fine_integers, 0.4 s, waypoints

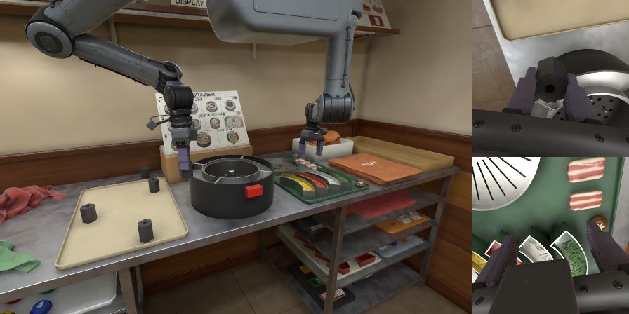R 300 -420 102, 0 0 -100, 2 -100 0, 94. L 175 213 195, 0 -1 -100, 93 -36 1, 38. Base. Camera -564 373 448, 87 -40 -30, -42 -91 -1
29970,-41965,10229,31376,351,2,9400,17458,21334,19507,25801,17733,-76,3754,0,0,0

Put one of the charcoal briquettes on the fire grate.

29971,-41996,10264,31381,351,6,9400,23315,11718,19714,26648,16657,-41,0,-19,20,-1
